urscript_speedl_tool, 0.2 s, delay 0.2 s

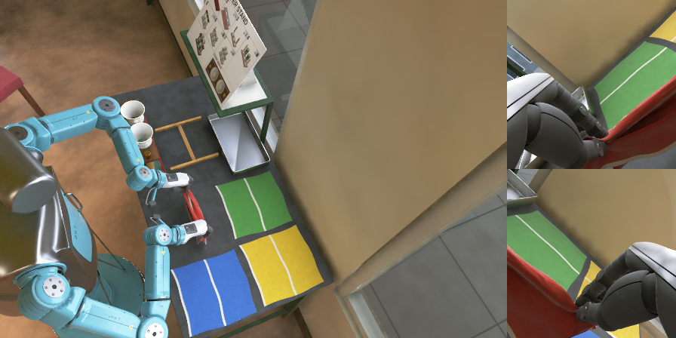R -43 1357 505, 23 97 10, 89 -25 38, 0, tips 13 42 124, 21 51 125, 4 54 124. L -117 1360 679, 22 97 10, -89 24 -38, 0, tips 12 -38 123, 22 -47 125, 4 -53 123. Base. Camera 1500, 9 86 50, 99 -10 0

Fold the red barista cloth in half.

speedl(in_tool([-0.001, 0.005, -0.003, 0.00, 0.00, 0.00]), a=5) # right
rq_move(255) # right
set_thumb([0.000, 0.000, 0.000]) # right
set_index([0.000, 0.000, 0.000]) # right
set_middle([0.000, 0.000, 0.000]) # right
speedl(in_tool([0.001, 0.000, -0.002, 0.00, 0.00, 0.00]), a=5) # left
rq_move(255) # left
set_thumb([0.000, 0.000, 0.000]) # left
set_index([0.000, 0.000, 0.000]) # left
set_middle([0.000, 0.000, 0.000]) # left
set_base([0.000, 0.000, 0.00])
